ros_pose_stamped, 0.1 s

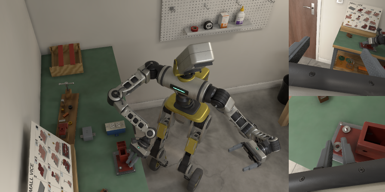R 534 -56 53, 74 -19 -65, -24 -97 0, 19. L 326 445 250, 82 -57 -7, -58 -81 -4, 110. Base. Camera 1241 494 1497, -59 -38 -71, -55 84 0
right_pose: {position: {x: 0.5337, y: -0.0564, z: 0.0531}, orientation: {x: 0.901, y: -0.112, z: 0.417, w: 0.052}}
right_gripper: {position: 0.0187}
left_pose: {position: {x: 0.3264, y: 0.4452, z: 0.2501}, orientation: {x: 0.692, y: -0.237, z: 0.655, w: 0.191}}
left_gripper: {position: 0.1100}
base: {forward: 0.0000, left: 0.0000, turn_left: 0.000}

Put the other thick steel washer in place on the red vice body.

right_pose: {position: {x: 0.5336, y: -0.0564, z: 0.0483}, orientation: {x: 0.900, y: -0.111, z: 0.417, w: 0.052}}
right_gripper: {position: 0.0003}
left_pose: {position: {x: 0.3264, y: 0.4451, z: 0.2504}, orientation: {x: 0.692, y: -0.237, z: 0.655, w: 0.191}}
